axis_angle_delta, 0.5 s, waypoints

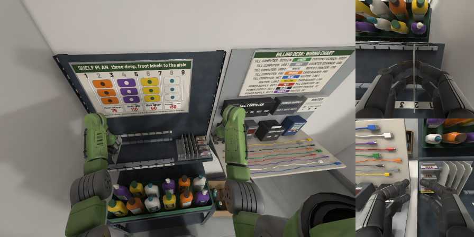R 554 -315 1112, 23 -6 -97, 1 100 -6, 20, tips 18 -18 146, 18 18 147, -18 18 147, -18 -18 147. L 591 343 1047, 0 -1 -100, 0 100 -1, 0, tips 18 4 146, 18 -8 145, -18 -7 146, -18 5 145. Base. Camera 118 -9 1688, 75 -8 -65, -11 -99 0

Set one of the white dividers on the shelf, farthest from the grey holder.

right position: 0.0 0.1 0.0; gripper: 2.0; thumb: 0.0 0.0 0.0; index: 0.0 0.0 0.0; middle: 0.0 0.0 0.0; ring: 0.0 0.0 0.0
left position: 1.6 6.3 -3.3; rotation: 0.59 -0.81 0.00 0.7; thumb: 0.0 -2.2 -1.3; index: 0.0 3.1 -2.0; middle: 0.0 3.1 -1.9; ring: 0.0 -2.8 -1.8
base: 0.0 0.0 0.0
